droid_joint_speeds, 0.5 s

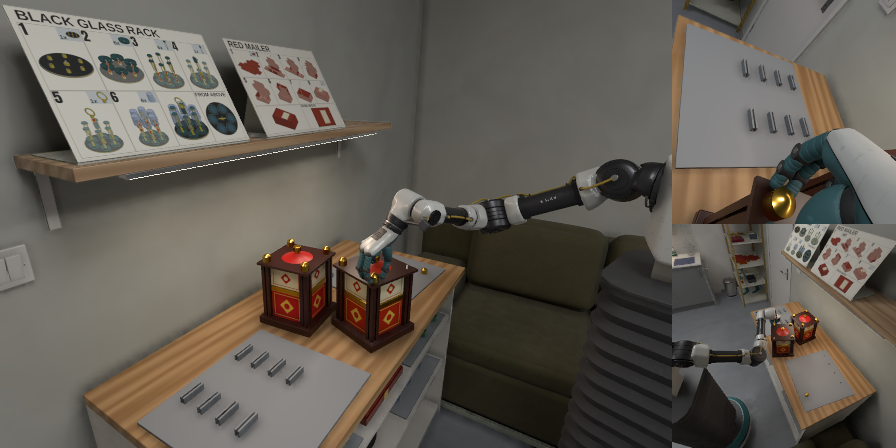R joints 16 60 89 50 -69 14, 479 -581 238, -1 -1 -100, 97 -26 0, 28, tips 15 25 125, 24 68 126, 6 69 125, -10 40 66, -21 39 59. Torso joints 443. Base. Camera 1167 85 724, -60 -73 -33, -78 63 0

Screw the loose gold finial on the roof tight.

[0.63, -0.15, -0.72, 0.64, -0.52, -1.80, 0.93, 0.001, 0.013, 0.000, -0.001, -0.010, 0.001, 0.000, -0.004, 0.000, 0.000, 0.000, 0.000, 0.000, 0.000, 0.002, 0.000, 0.000, 0.000, 0.000]
